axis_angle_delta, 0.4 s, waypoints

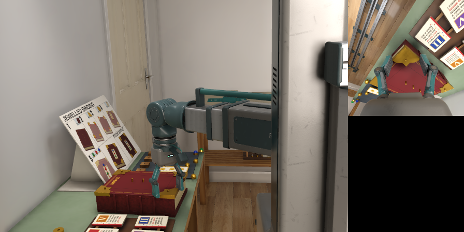R 362 449 74, 0 0 -100, -63 78 0, 67. Camera -597 282 510, 97 14 -22, 13 -99 -5

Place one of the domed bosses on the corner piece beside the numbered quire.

position: 0.0 0.0 0.2; rotation: 0.57 -0.04 -0.82 0.6; gripper: 8.2
